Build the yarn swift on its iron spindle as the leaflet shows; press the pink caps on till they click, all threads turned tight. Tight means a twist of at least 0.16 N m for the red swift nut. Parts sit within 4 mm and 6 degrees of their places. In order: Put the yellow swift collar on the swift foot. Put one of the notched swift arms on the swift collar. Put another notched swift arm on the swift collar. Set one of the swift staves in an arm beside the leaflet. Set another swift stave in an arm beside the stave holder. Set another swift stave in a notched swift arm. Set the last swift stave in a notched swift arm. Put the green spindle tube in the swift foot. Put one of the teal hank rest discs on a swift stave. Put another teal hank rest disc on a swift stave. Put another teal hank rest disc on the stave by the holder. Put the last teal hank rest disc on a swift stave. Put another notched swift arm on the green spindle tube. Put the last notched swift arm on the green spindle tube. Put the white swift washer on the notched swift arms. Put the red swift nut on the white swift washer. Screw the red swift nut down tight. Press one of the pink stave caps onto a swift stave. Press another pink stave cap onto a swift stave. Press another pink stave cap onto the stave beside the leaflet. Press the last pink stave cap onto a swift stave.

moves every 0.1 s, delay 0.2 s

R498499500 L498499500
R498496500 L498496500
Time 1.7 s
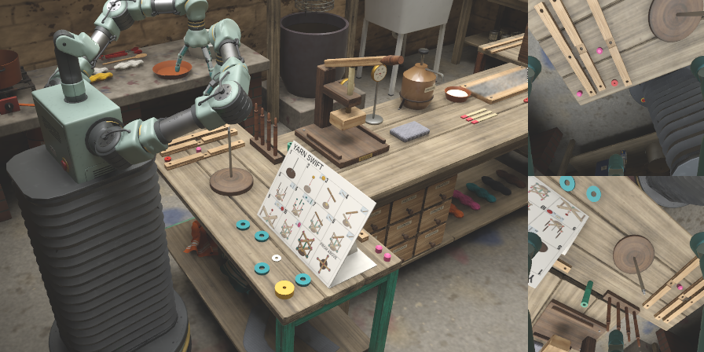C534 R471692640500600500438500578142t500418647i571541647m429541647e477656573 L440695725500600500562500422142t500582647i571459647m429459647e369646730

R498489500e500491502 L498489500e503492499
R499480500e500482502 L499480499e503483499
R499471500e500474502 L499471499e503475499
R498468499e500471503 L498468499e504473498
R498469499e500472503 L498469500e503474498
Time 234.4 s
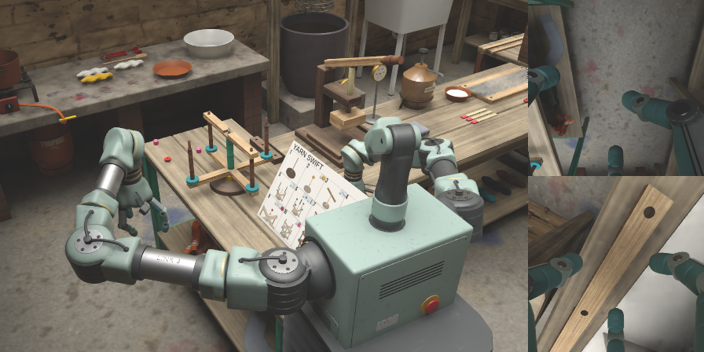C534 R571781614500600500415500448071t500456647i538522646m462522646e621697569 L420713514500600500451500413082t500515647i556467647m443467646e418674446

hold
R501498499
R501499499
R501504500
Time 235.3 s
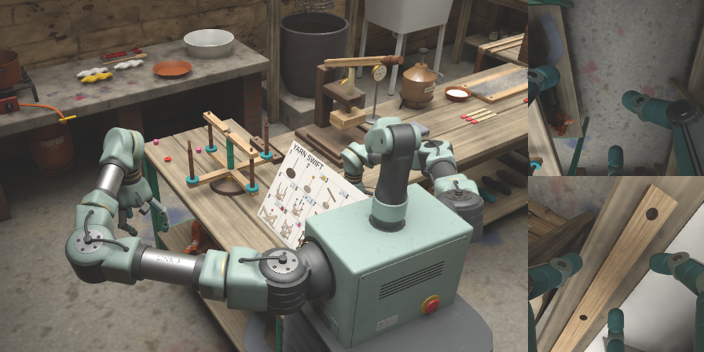C534 R571784614500600500415500448071t500456647i538522646m462522646e619700569 L420713514500600499451500413082t500515647i556467647m443467646e418674446

R501512499
R501509499
R501505499
hold
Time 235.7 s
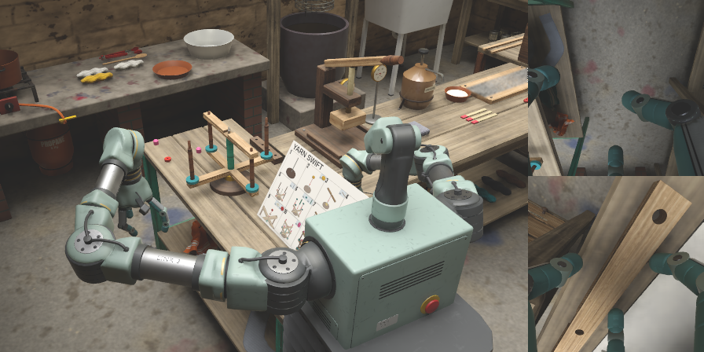C534 R571790614500600500415500448071t500456647i538522646m462522646e618703568 L420713514500600499451500413082t500515647i556467647m443467646e418674446

hold
hold
Rt500511500
Rt500515502
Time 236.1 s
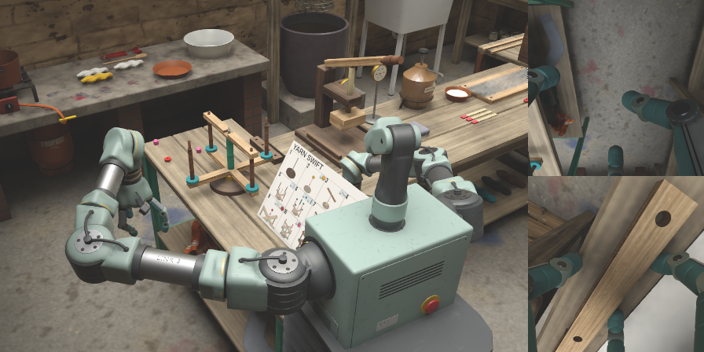C534 R571791614500600500415500448071t500456647i538522646m462522646e618703568 L420713514500600499451500413082t500515647i556467647m443467646e418674446

Rt500515502
Rt500516500
Rt500515498
Rt500510498
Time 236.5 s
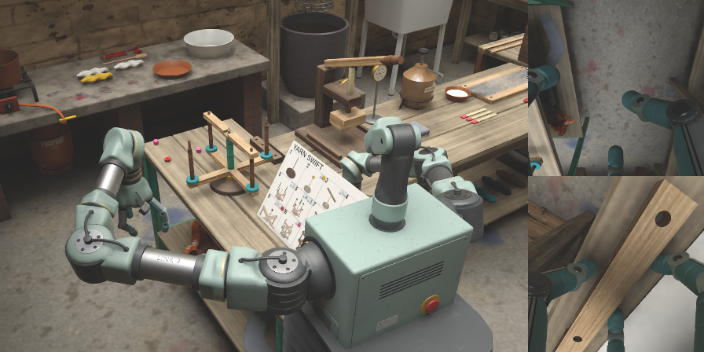C534 R571791614500600500415500448059t500475648i538522646m462522646e618703568 L420713514500600499451500413082t500515647i556467647m443467646e418674446

Rt500511497
Rt500513496
Rt500516494
Rt500516493
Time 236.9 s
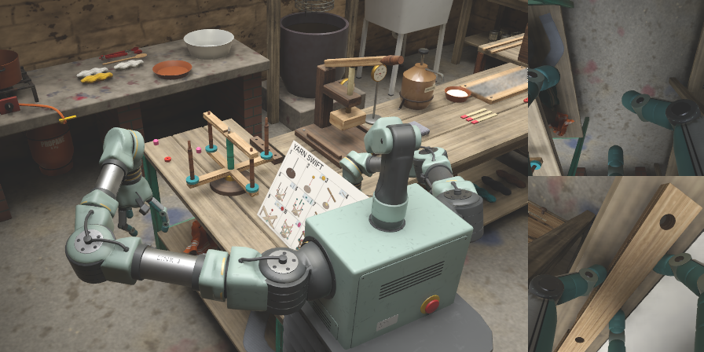C534 R571791614500600500415500448056t500483648i538525646m462524646e618703568 L420713514500600499451500413082t500515647i556467647m443467646e418674446

Rt500515493
Rt500513493
hold
R501497499
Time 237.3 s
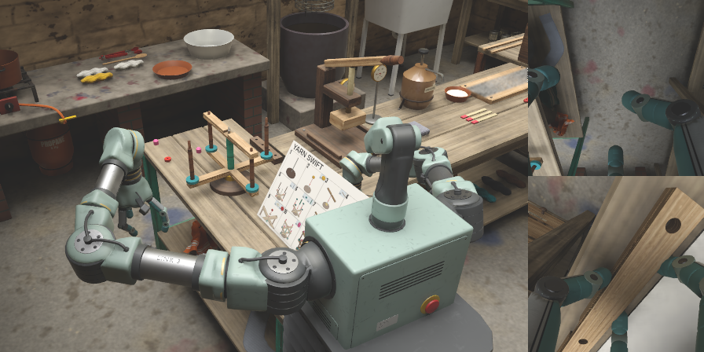C534 R571791614500600500415500448056t500487646i538528646m462528646e618703568 L420713514500600499451500413082t500515647i556467647m443467646e418674446

R501487499
R501475499
R501459499
R501448499
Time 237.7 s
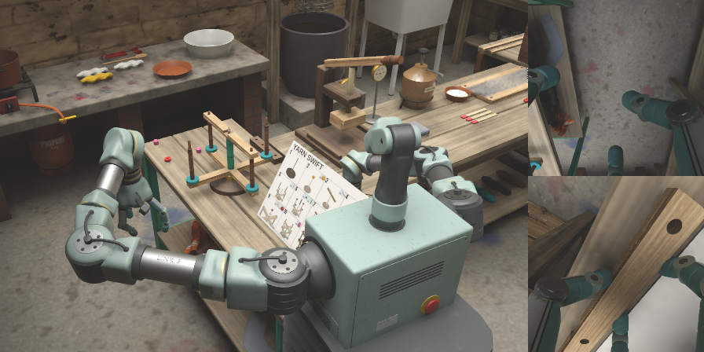C534 R571788614500600500415500448056t500488646i538529646m462529647e619701568 L420713514500600499451500413082t500515647i556467647m443467646e418674446

R503436499500501501500
R504428499
R507423499
R508421498500501500500
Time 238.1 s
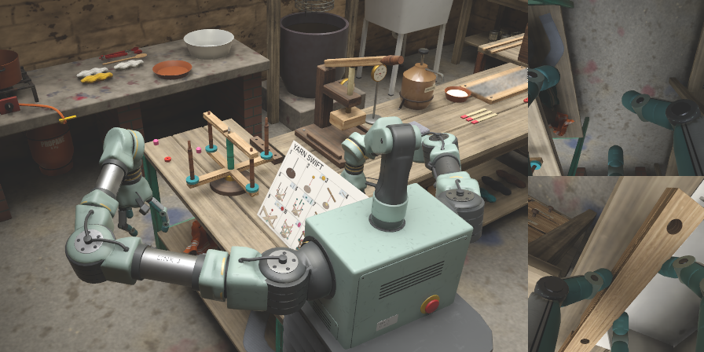C534 R572768614500600500414500448056t500488646i538529646m462529647e625689569 L420713514500600499451500413082t500515647i556467647m443467646e418674446

R510422497500502500500
R512422497
R515424495499502500500
R517428493499502500500
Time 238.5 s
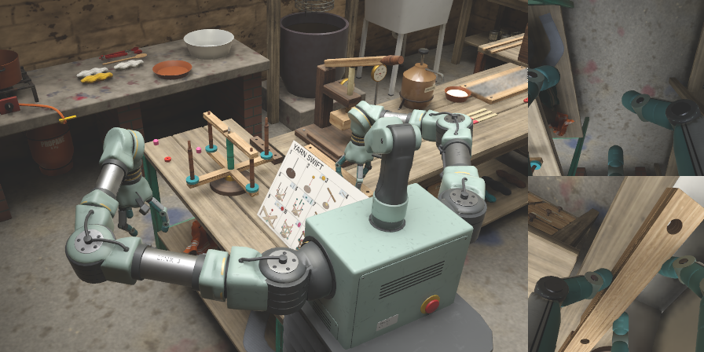C534 R575740614500600500414500450056t500488646i538529646m462529647e630674568 L420713514500600499451500413082t500515647i556467647m443467646e418674446

R517437488500502500500
R514448484500502500500e511470491
R507464478
R499477473500502500500
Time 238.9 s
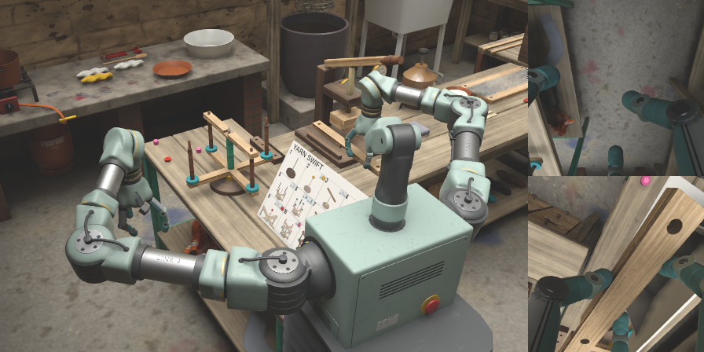C534 R581718610500600500412500452056t500488646i538529646m462529647e636661565 L420713514500600499451500413082t500515647i556467647m443467646e418674446

R487490466
R475498460500502500500
R462505455500502500500
R452509452500503500500
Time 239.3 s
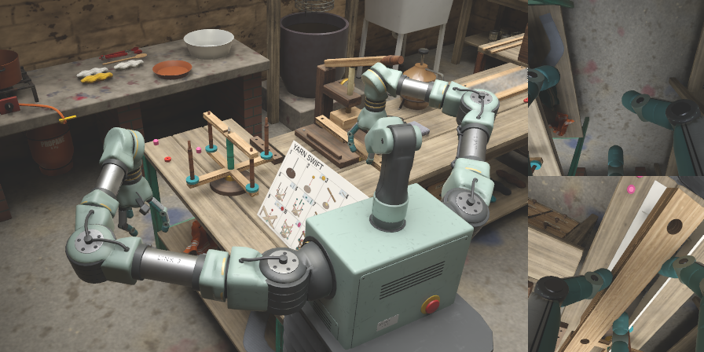C534 R577713599500600500411500454056t500488646i538529646m462529647e638658563 L421713514500600499451500413082t500515647i556467647m443467646e418674446

R444510451500504500500
R440509451500504501500
R438507453499504501500
R438506454499504501500
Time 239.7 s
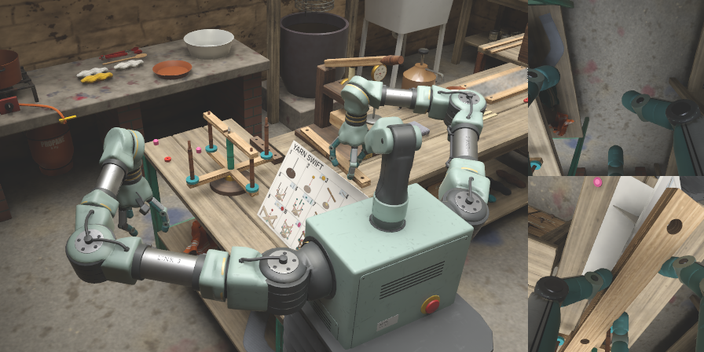C534 R558716583500600500410500457056t500488646i538529646m462529647e627660567 L420713514500600499451500413082t500515647i556467647m443467646e418674446

R437504456500505501500
R436502457500505501500
R435500458500505501500
R435499459500504500500
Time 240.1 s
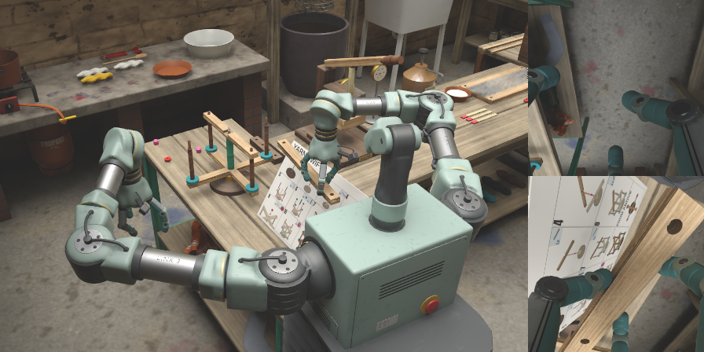C534 R536718568500600500407500462056t500488646i538529646m462529647e606662570 L420713514500600499451500413082t500515647i556467647m443467646e418674446

R435497460500504500500
R435496461500504501500
R435495462500504501500
R437493463500504501500
